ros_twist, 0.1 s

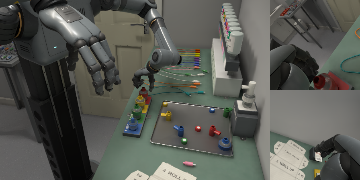R 516 -253 507, 0 0 -100, 100 0 0, 96, tips 17 -13 122, 29 106 123, 6 107 125, -18 107 121. L 247 298 100, 0 0 -100, 100 3 0, 56, tips 18 -10 124, 27 -83 125, 6 -83 125, -13 -41 62. Base. Camera 851 -529 729, -53 66 -53, 79 61 -4

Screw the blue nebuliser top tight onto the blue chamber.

right_twist: {linear: {x: 0.000, y: 0.000, z: 0.000}, angular: {x: 0.00, y: 0.00, z: 0.00}}
right_gripper: {position: 0.096}
right_thumb: {thumb_x: 0.000, thumb_y: 0.000, thumb_z: 0.000}
right_index: {index_x: 0.000, index_y: 0.000, index_z: 0.000}
right_middle: {middle_x: 0.000, middle_y: 0.000, middle_z: 0.000}
right_ring: {ring_x: 0.000, ring_y: 0.000, ring_z: 0.000}
left_twist: {linear: {x: 0.179, y: -0.030, z: 0.078}, angular: {x: 0.01, y: -0.01, z: 1.32}}
left_gripper: {position: 0.056}
left_thumb: {thumb_x: 0.000, thumb_y: 0.000, thumb_z: 0.000}
left_index: {index_x: 0.000, index_y: 0.000, index_z: 0.000}
left_middle: {middle_x: 0.000, middle_y: 0.000, middle_z: 0.000}
left_ring: {ring_x: 0.000, ring_y: 0.000, ring_z: 0.000}
cmd_vel: {linear: {x: 0.000, y: 0.000}, angular: {z: 0.00}}
